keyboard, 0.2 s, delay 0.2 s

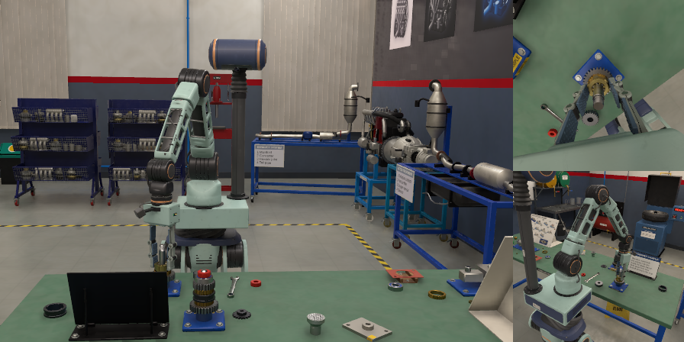R -278 534 1558, 0 100 0, -90 0 43, 47. Base. Camera 628, 0 16 99, 100 -2 0

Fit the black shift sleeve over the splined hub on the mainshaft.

> z35
